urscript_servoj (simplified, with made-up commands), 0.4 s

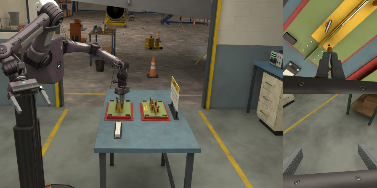R joints 148 20 79 123 70 -13 -27, 227 -672 445, 59 -54 -60, -67 -74 1, 110. L joints 75 53 -96 83 -71 -7 74, 497 318 114, 0 0 -100, 72 69 0, 5. Torso joints 905. Base. Camera 653 -1698 853, 0 95 -31, 100 2 3
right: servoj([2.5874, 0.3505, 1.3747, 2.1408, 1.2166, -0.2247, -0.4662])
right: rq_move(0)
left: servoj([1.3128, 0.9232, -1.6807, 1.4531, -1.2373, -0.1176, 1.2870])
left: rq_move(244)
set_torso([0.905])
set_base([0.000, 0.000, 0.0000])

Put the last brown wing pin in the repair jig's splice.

left: servoj([1.2870, 0.9141, -1.6854, 1.4356, -1.2061, -0.1240, 1.2761])
left: rq_move(254)
set_base([0.000, 0.000, -0.0001])
